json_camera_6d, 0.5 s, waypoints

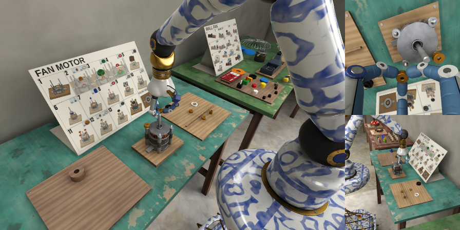R -46 -9 697, -8 78 62, -100 -2 -9, 15, tips 0 -16 132, 14 7 132, -14 7 132. Base. Camera 542, 8 -78 -62
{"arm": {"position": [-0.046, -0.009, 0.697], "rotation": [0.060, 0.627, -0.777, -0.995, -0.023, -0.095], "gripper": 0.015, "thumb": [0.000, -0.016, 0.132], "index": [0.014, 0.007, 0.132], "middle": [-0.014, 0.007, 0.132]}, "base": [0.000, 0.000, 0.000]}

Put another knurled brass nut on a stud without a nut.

{"arm": {"position": [-0.050, 0.001, 0.694], "rotation": [0.121, 0.617, -0.778, -0.990, 0.014, -0.143], "gripper": 0.000, "thumb": [0.000, -0.013, 0.130], "index": [0.010, 0.005, 0.129], "middle": [-0.009, 0.005, 0.129]}, "base": [0.000, 0.000, 0.000]}
